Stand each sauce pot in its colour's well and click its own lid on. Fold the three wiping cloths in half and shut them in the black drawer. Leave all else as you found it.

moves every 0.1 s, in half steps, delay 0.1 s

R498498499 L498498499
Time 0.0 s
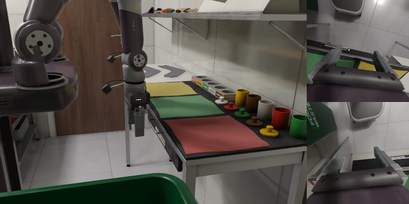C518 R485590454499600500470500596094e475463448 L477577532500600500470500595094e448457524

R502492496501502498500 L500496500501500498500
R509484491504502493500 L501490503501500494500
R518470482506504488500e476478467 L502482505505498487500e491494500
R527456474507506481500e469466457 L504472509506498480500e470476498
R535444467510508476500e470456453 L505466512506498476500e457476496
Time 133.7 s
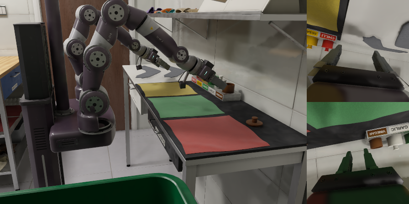C518 R571569513580557519477499597037e468497489 L515569629571557540451500587094e423499577

R517506398500524500500e509502482
R515506397500524500500e512502481
R515506397500522500500e515504481
R515508397498522499500e517506480
R514512404498522499500e522508480
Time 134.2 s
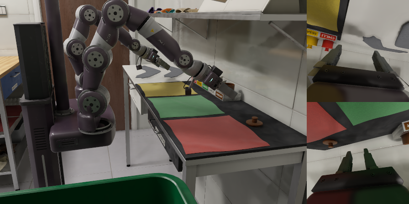C518 R575571487582557503497499600037e471498484 L515569629571557540451500587094e423499577

R513516410500520500500e524510481
R514518426500516500500e525510482
R512520443498512499500e526512484
R509516462498508499500e520510488
R504510475500506500500e514506491
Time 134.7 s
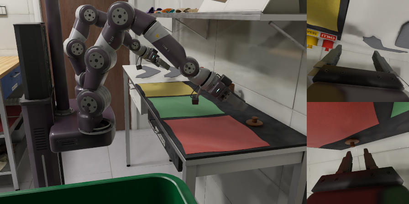C518 R579575467581557490512500599037e477500480 L515568629571557540451500587094e423499577

R502504488e507502495
Re504502497
hold
hold
hold
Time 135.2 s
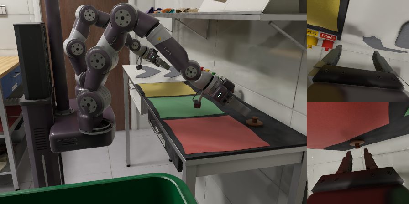C518 R580577464581557488515500599037e479501479 L515569629571557540451500587094e423499577

hold
R497498501
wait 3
R503502499
R510506498
R520514497
R527518496
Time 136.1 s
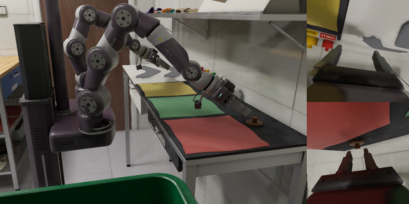C518 R581578464581557488515500599037e480502479 L515568629571557540451500587094e423499577

R527520496
R524516497
R520512497
R513508498498500499500
hold
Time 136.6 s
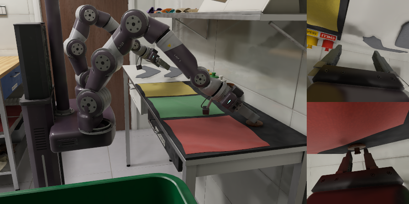C518 R588583463581558488515500599037e487506478 L515569629571557540451500587094e423499577

hold
hold
hold
R498498499500500500464
hold
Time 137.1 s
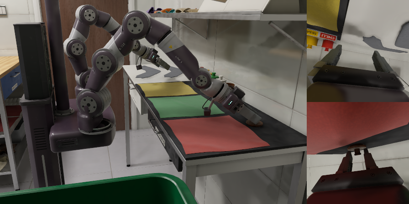C518 R589584463581557488515500599033e488506478 L515569629571557540451500587094e423499577

hold
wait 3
R497488501
R496476503
R495460506
R494450515500498500500
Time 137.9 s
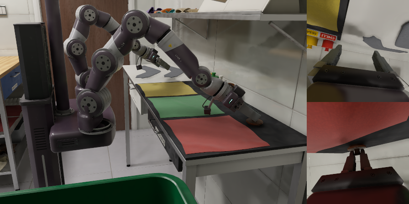C518 R589582463581557488515500599018e487505478 L515569629571557540451500587094e423499577

R493450539500492500500
R494456564500488500500
R493464582502484501500
R495472592502482501500
R497476597501480498500
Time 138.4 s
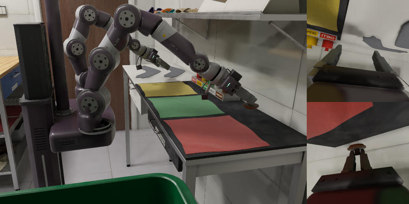C518 R587570475582558494507500600018e480501482 L515569629571557540451500587094e423499577

R496480599501480498500
R496484602500480500500
R498488603500480500500
R499492601500480500500
R499492601500480500500
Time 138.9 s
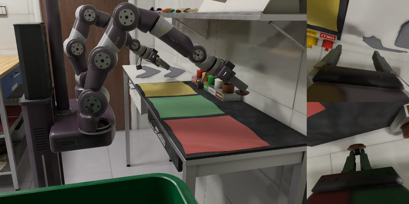C518 R587566500581557509489500599018e478500488 L515568629571557540451500587094e423499577

R496492602501480498500
R495494601501480498500
R494496598500482500500
R491498590500484500500
R490500576500486500500
